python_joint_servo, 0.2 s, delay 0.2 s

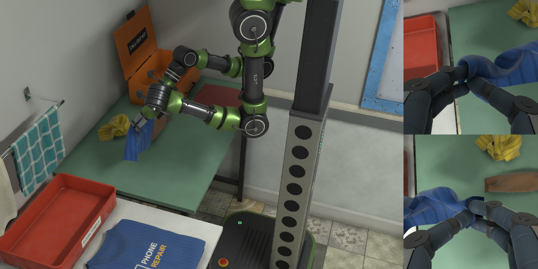R joints -47 6 110 11 -69 127, 461 144 276, 47 0 -88, 0 -100 0, 0, tips 0 -5 142, 12 7 144, -12 6 144. L joints 25 -11 126 46 -107 55, 460 280 272, 58 1 -82, -21 -97 -16, 0, tips 0 5 141, 12 -8 145, -12 -7 144. Torso joints 789. Base. Camera -278 1647 1401, 27 -75 -60, -94 -34 1
right.servo_j([-0.816, 0.101, 1.913, 0.196, -1.207, 2.210])
right.gripper.move(0.000)
right.move_thumb(0.000, -0.005, 0.142)
right.move_index(0.012, 0.007, 0.144)
right.move_middle(-0.012, 0.006, 0.144)
left.servo_j([0.440, -0.189, 2.198, 0.800, -1.869, 0.958])
left.gripper.move(0.000)
left.move_thumb(0.000, 0.005, 0.141)
left.move_index(0.012, -0.008, 0.145)
left.move_middle(-0.012, -0.007, 0.144)
torso.move(0.789)
base.move(0.000, 0.000, 0.000)

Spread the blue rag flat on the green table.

right.servo_j([-0.831, 0.088, 1.938, 0.215, -1.255, 2.262])
right.move_thumb(0.000, 0.011, 0.133)
right.move_index(0.012, -0.007, 0.138)
right.move_middle(-0.012, -0.008, 0.138)
left.servo_j([0.455, -0.234, 2.232, 0.722, -1.948, 0.755])
left.move_thumb(0.000, -0.010, 0.132)
left.move_index(0.012, 0.006, 0.138)
left.move_middle(-0.012, 0.007, 0.137)
